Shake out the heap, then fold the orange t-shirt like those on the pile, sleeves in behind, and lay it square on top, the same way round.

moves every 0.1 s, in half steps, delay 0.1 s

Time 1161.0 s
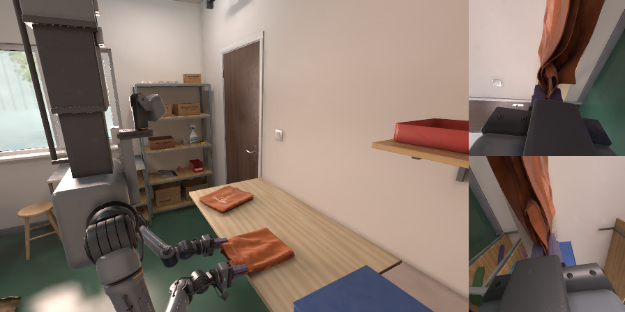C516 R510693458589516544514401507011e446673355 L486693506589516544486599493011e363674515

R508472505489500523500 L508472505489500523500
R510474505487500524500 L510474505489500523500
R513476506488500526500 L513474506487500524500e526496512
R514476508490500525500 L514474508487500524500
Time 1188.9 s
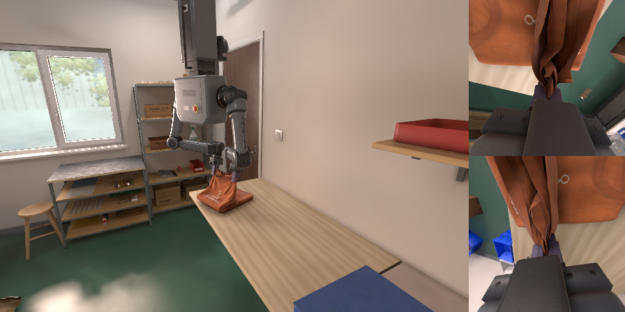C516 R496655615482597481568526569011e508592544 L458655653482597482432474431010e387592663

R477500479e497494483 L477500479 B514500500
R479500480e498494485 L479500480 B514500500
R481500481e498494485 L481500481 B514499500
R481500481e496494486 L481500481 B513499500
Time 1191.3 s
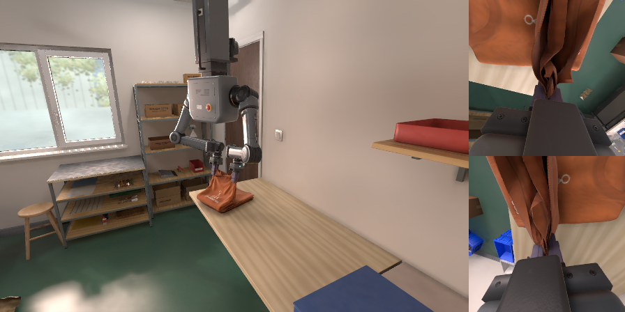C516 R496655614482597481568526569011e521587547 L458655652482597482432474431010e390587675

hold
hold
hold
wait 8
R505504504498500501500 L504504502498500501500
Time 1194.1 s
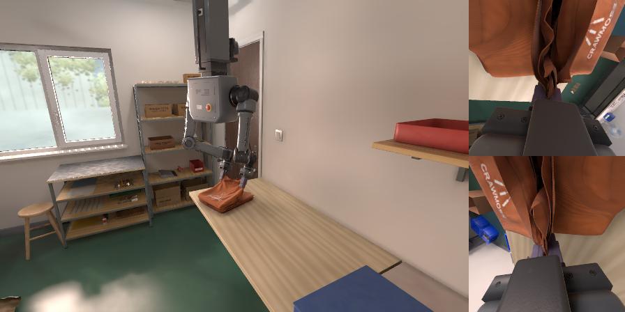C516 R510672629467588466562547563011e508595570 L471672666467589467438453437010e413594663

R516522514488500512500 L516522514488500512500
R513524513487500513500 L513524513488500512500
R516524514488500512500 L514524515488500512500
R516524514488500512500 L516524514488500512500
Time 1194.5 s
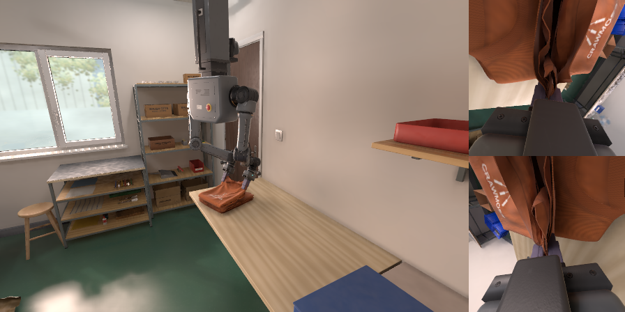C516 R513677632459581459557558558011e509596582 L474677669460582459443442442010e425596664

R513522513487500510500 L515522512488498512500
R511518510491500508500 L511518510491500508500
R506512506494500506500 L506512506494500506500
R501506502 L503506501
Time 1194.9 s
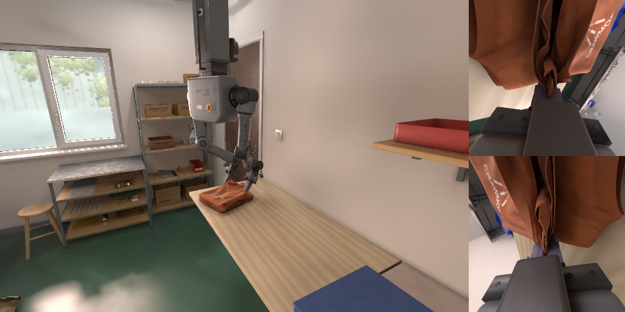C516 R515681634454575453552566554011e510596594 L477681672454575453447434446010e437596666

L501502502498500501500
R500500500
hold
hold
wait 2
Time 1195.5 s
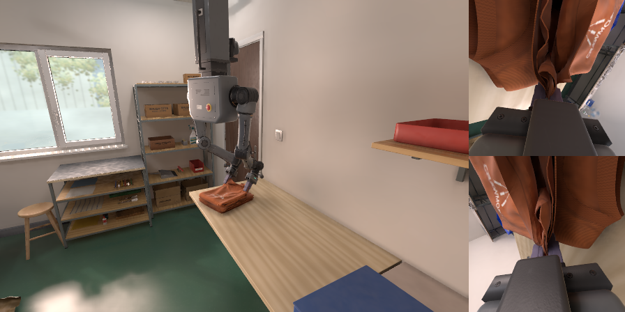C516 R516682634453574452552567553011e511596595 L477682672453574452448433447010e439596666

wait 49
Le490500492
Le483500484
hold
Le489500486
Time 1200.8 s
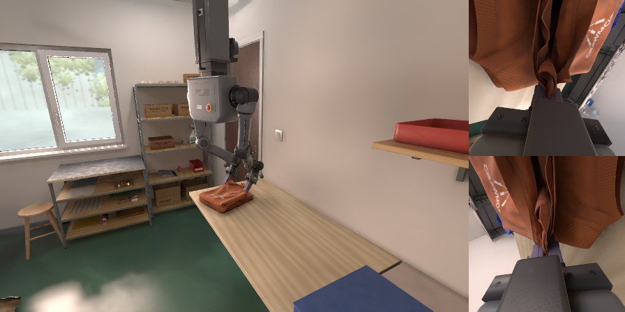C516 R516682634453574452552567553011e511596595 L477682672453574452448433447010e437596664

hold
Le491498485
hold
Le497498488
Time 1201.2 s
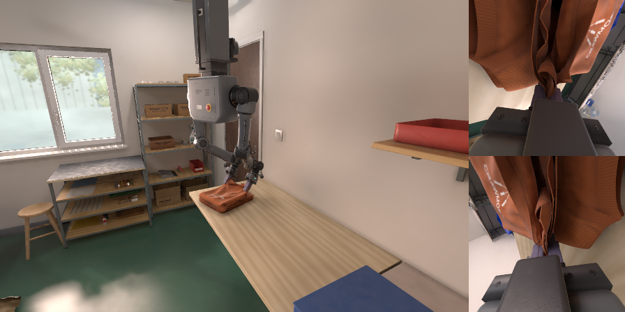C516 R516682634453574452552567553011e511596595 L477682672453574452448433447010e435596662

hold
hold
Le506498491
hold
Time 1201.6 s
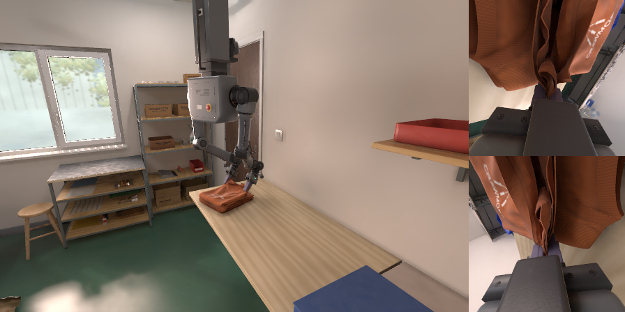C516 R516682634453574452552567553011e511596595 L477682672453574452448433447010e435595660

Re493500493
Re487500487
Re486500485
hold
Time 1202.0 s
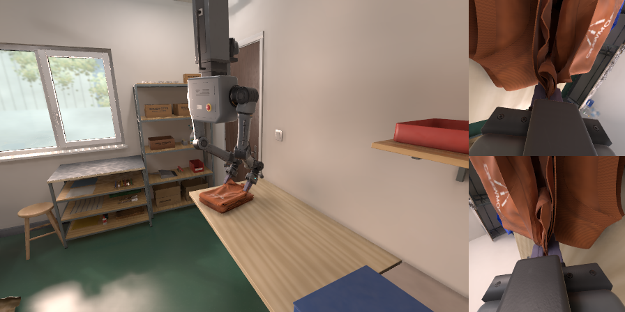C516 R516682634453574452552567553011e509596594 L477682672453574452448433447010e435595659

Re488500491
hold
R500500500e485498495
Re485498498
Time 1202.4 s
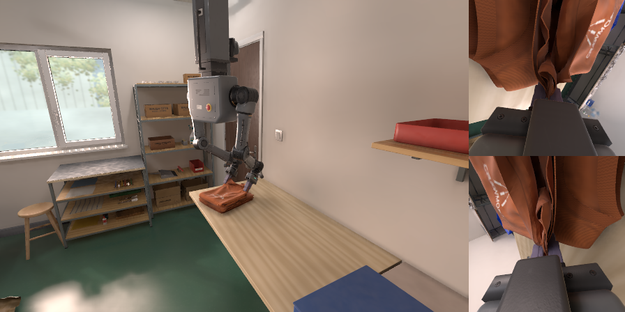C516 R516682634454574452552567553011e507596592 L477682672453574452448433447010e435595659

hold
R500500500501500502500
R501502502498500504500 L500502500497500502500
R501504502494500506500 L500504500494500506500
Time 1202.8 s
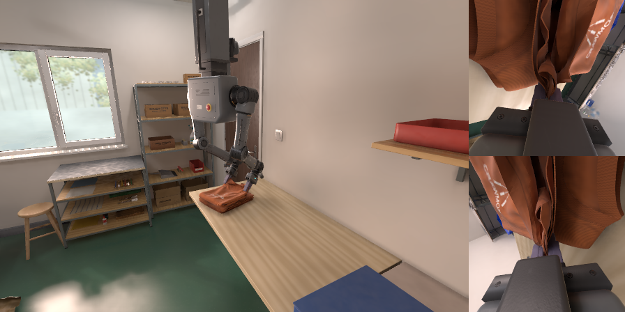C516 R516682634453574452552567553011e505595591 L477682672453574452448433447010e435595659

R504508502491500508500 L504508502491500508500
R503512501488500512500 L504512502488500512500
R504512502487500513500 L504512502487500513500
R504512502487500513500 L504512502487500513500
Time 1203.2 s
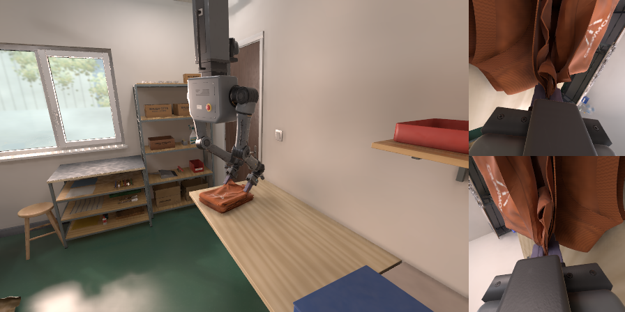C516 R516684634449568448548573549011e509595598 L477684672449568448452427451010e441595663

R502512503487500513500 L501512502487500513500
R504512502487500513500 L501512502487500513500
R506512501487500513500 L504512502487500513500
R504512502487500513500e573472570 L506512501487500513500
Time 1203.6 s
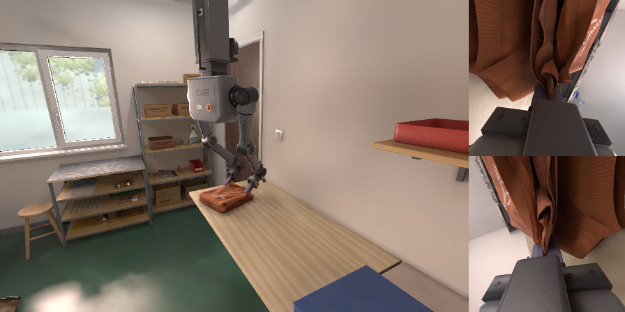C516 R517687635443557441540582541011e517593609 L478687673443557441460418459010e452593672

R502510503490500511500e577462572 L506510501490500511500
Re565460564 L501506502494500506500e569458570
R499502498498500501500e535474537 Le541470543
Re524482523
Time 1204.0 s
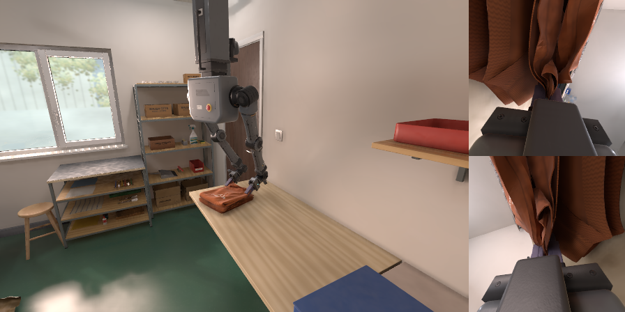C516 R517688636439548438534588535011e531587623 L479688673439548437467412466010e468586688

hold
hold
hold
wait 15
R497498499500500500519e488512481 L499500498500500500520e480514482
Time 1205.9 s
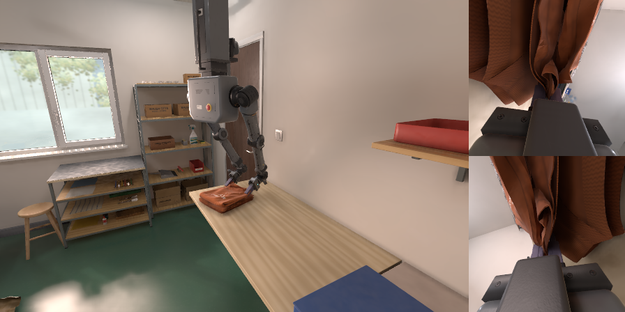C516 R517688636438548437533588534011e534585626 L479688673439548437467412466010e469585690

R499494498e480522463 L499496498502500499500e460526466
R500494496502500499500e479520466 L497494499e461524467
R502494499 L498494501
R506496501501500497500 L499498503
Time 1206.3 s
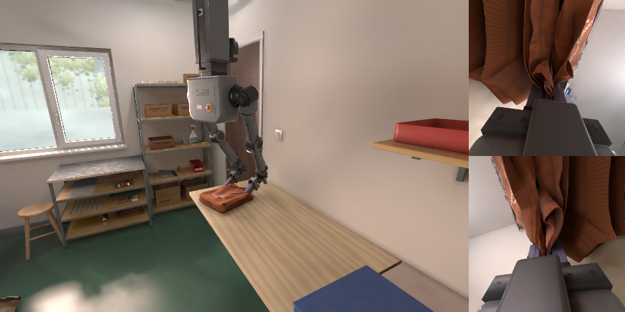C516 R517687635439548437533588535026e530588621 L479687673439548437467412466027e464588685

R507496503501500497500 L501498506503500498500
R511496507502500496500 L506498510504500495500
R513498513506500494500 L512498516506500494500
R521498522509500492500 L518498522509500492500
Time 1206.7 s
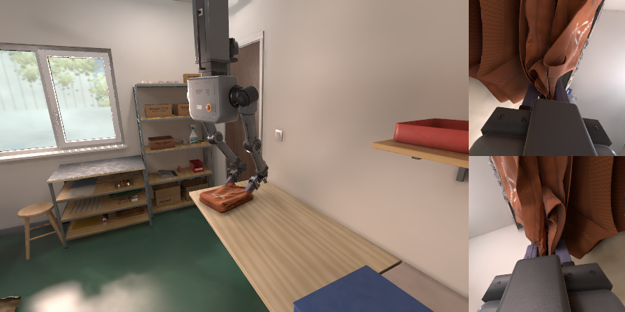C516 R518686636440550438535587536030e527590617 L479686674440550438465413464030e460590681

R527496528511500491500 L527496528513502490500
R529494532512500488500 L530496531512502488500
R530494531513500487500 L530496531513500487500
R532494532515500486500 L532494532515500486500
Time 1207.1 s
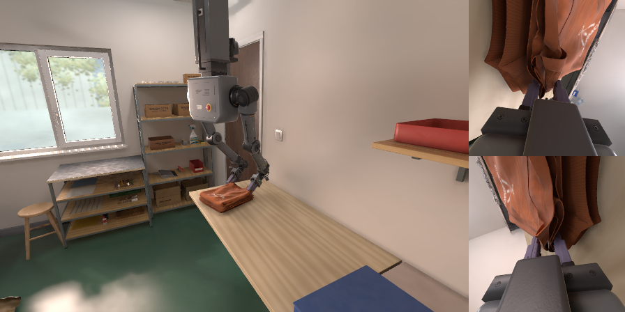C516 R523685642444559442541581542030e525591616 L485686679443559442459419458030e459591680

R532494532515500486500 L532494532516500483500
R529494529516500483500 L528492530516500483500
R524492523516500483500 L521490522517500485500
R514488515517500485500 L514488515517500485500
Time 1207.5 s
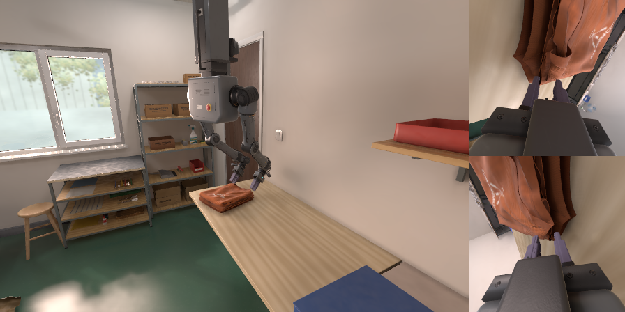C516 R530684649451571450550570551030e523592612 L492684686451571450450430449030e455592677

R511484510517500485500 L511486510516500483500
R507480507516500483500 L508482509516500483500
R507476507516500483500 L507476507515500486500
R507472507517500485500 L507472507515500486500
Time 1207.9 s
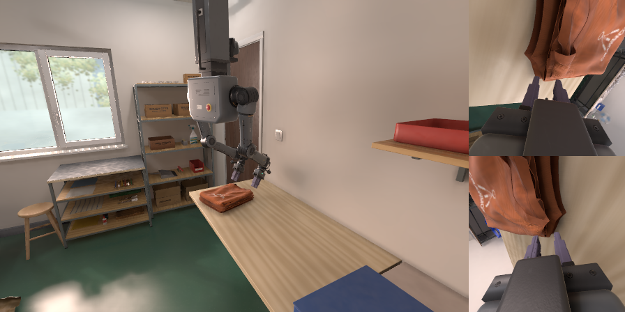C516 R533680651461582459558557559030e516594604 L494681689460582460442443441030e447595670

R507470507515500486500 L507468507516500483500
R504466507515500486500 L506466506516500483500
R504462507516500483500 L504462507517500485500
R505458504516500483500 L505458504517500485500
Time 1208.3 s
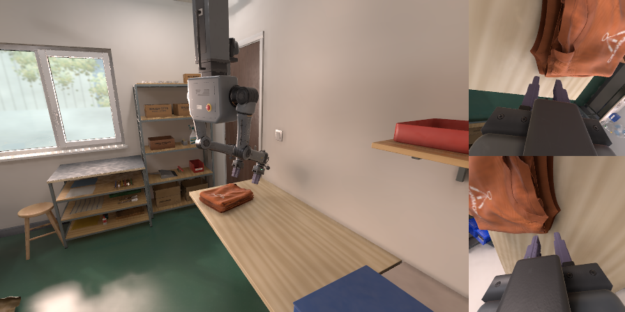C516 R534673653470591470563542565030e509595596 L496673691471591470436458435030e438596664

R504458502515500486500 L505458504515500486500
R504466502512500488500 L502466503512500488500
R502476503509500492500 L502476503506500491500
R501486502 L501488502502500496500
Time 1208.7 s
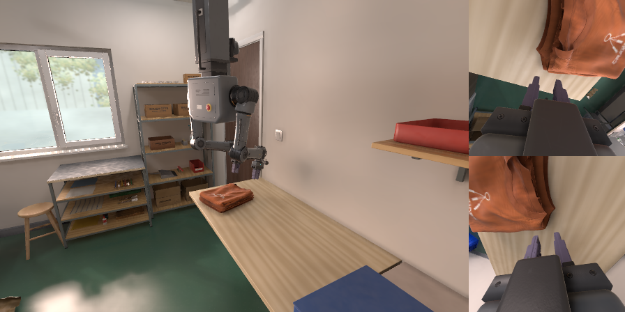C516 R535665654481596480567527569030e505596587 L497665692481596481433473431030e429596661

R500496500
hold
L500500500
R500498500500500500540 L500498500502500499540
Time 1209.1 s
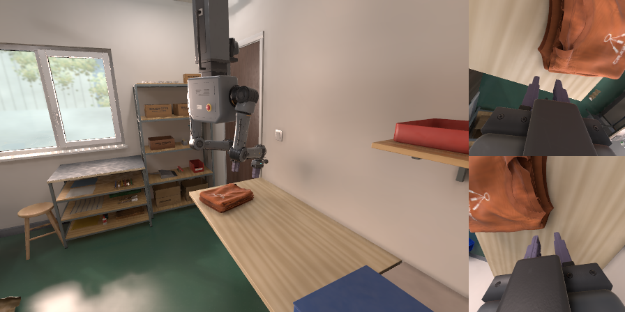C516 R535663654482597483568525569030e504595586 L497663692482597482432475431030e428596660

R503490498501500497540 L497490502503500498540
R506480494504500495540e496500479 L493480504505500497540
R508466490507500493540 L491466508506500494540e472498493
R511456487509500492540 L487456510508500490540
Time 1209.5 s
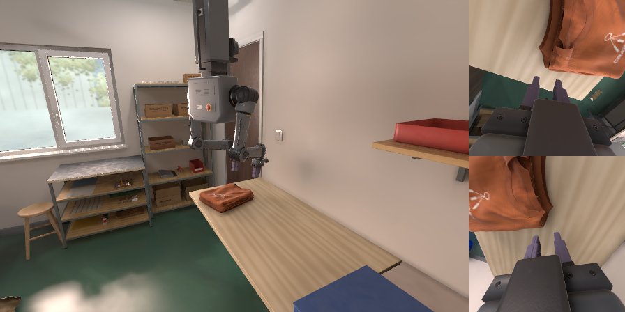C516 R536660654484597484568523570030e503595584 L496661692484597484432477430034e426595660

R514452484508500490540 L485450514510500489540
R514450484508500490540 L485450514509500492531
R515448486511500491500 L487450513509500492500
R513450487511500491500 L487450513511500491500
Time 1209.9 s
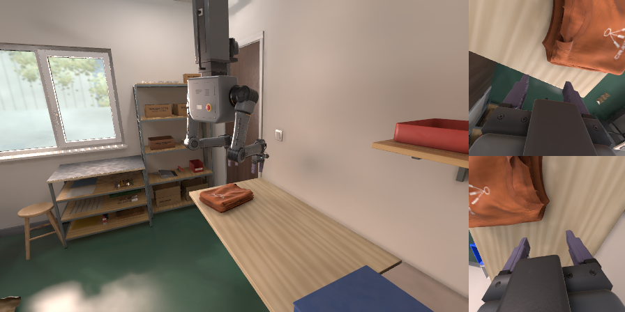C516 R539650650491599491570513571083e500594578 L493650695491599491431487429070e419595658

R512450485510500489500 L485450514510500489500
R512452485508500490500 L487452513508500490500
R512462488507500493500 L489462509507500493500
R507474493504500495500 L493474507507500496500
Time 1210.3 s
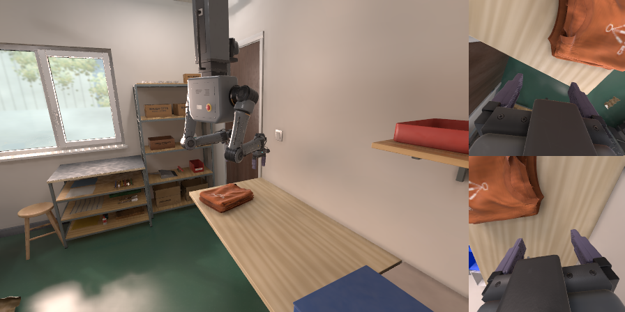C516 R542639647498600498570502571094e497593573 L490639698499600498430498429094e413593655

R503486498 L496486505
hold
R500500500502500499500
hold
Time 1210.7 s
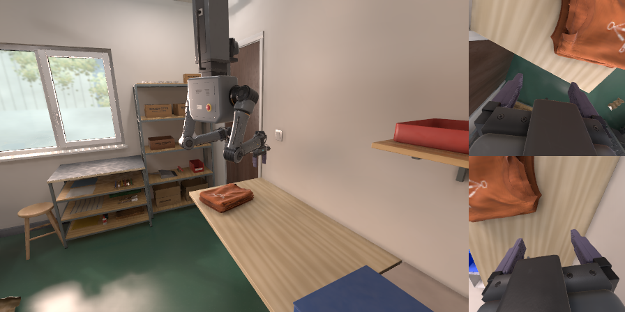C516 R543635646501600500570499571094e496593571 L489635699501600501430501429094e410593656

hold
hold
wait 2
R501502502
hold
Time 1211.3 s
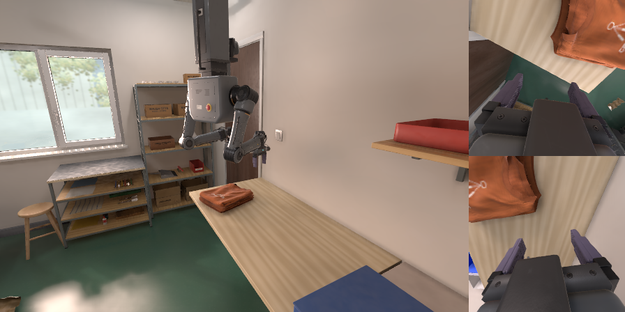C516 R543635646501600501570498571094e496592571 L489635699500600501430501429094e410593656

hold
hold
hold
hold
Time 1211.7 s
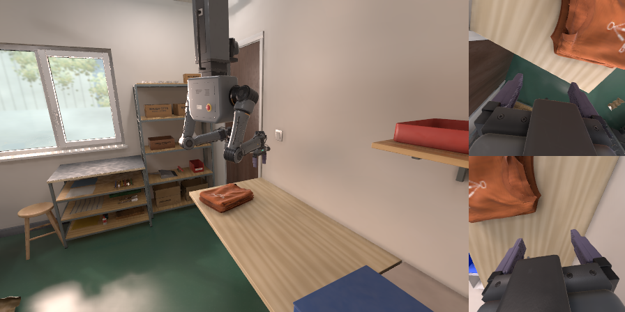C516 R543636646501600501570498571094e496592571 L489635699500600501430501429094e410593656

hold
hold
hold
hold
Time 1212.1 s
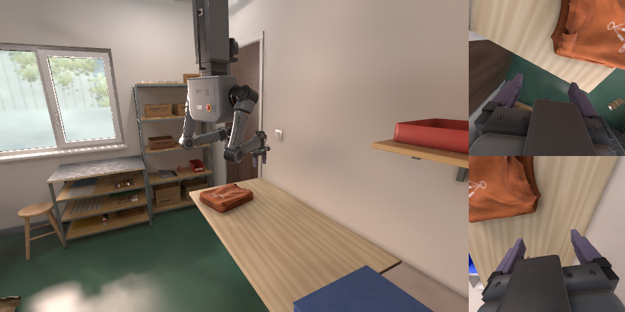C516 R543636646501600501570498571094e496592571 L489635699500600501430501429094e410593656

done
